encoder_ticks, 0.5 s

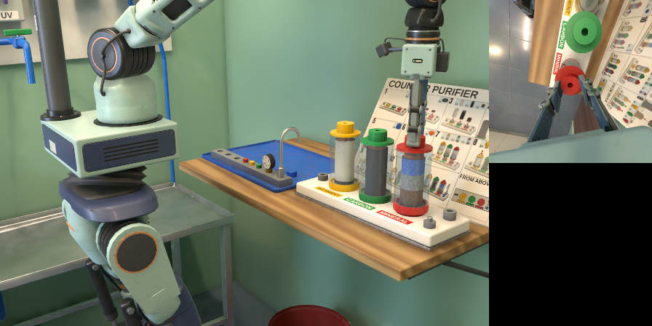R joints 64 53 43 69 -35 71 -142, 488 -408 209, -1 0 -100, 86 50 0, 38. Torso joints 428. Base. Camera -385 -1095 479, 52 80 -29, 83 -56 -3
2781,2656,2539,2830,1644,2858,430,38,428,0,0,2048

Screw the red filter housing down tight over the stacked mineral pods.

2716,2617,2404,2832,1756,2823,1082,28,428,0,0,2048
